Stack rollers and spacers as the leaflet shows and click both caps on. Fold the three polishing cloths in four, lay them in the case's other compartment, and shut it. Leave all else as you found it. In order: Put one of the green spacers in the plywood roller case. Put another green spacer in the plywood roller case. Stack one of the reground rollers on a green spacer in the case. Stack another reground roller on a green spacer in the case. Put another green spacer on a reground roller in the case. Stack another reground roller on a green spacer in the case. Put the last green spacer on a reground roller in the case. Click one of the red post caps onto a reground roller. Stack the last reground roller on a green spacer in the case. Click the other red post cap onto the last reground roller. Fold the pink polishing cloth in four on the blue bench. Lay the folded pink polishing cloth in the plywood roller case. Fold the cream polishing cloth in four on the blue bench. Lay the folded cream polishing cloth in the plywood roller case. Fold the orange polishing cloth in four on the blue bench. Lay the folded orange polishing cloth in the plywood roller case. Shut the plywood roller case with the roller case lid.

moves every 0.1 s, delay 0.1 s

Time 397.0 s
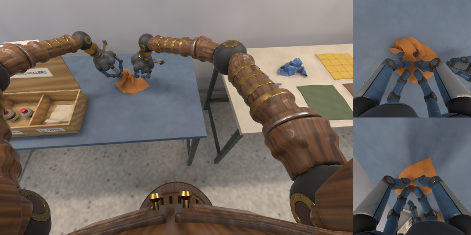C559 R442676438467591526440501420020t500480679i520500679m500520678r481500678e544584356 L407676441527593525567463564019t500520679i520500679m500481679r480500678e368574326

hold
R502499498 L501498498
R502501498 L501501498
R501504498 L501505499
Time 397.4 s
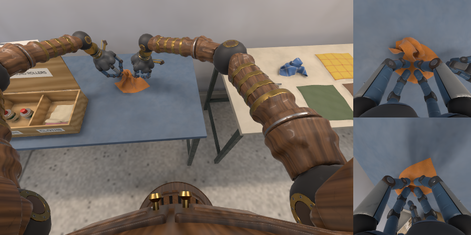C559 R442676438467591526440501420020t500480679i520500679m500520678r481500678e545584356 L407676441527593525567463564019t500520679i520500679m500481679r480500678e368574326

R501507499 L501508499
R501510499 L501510499
R502513499 L501512498
R503516499 L502515498
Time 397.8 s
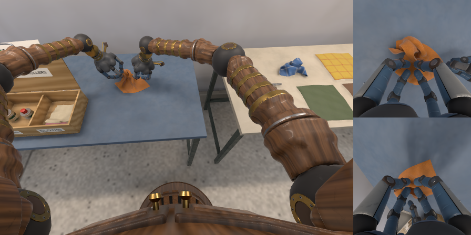C559 R442679438467591525440501420020t500480679i520500679m500520678r481500678e544587355 L407680441528593525567463564019t500520679i520500679m500481679r480500678e369577326

R502516499 L501516499
R502516499500500501500 L501516499
R501514498 L501514498
R502510499 L501511498
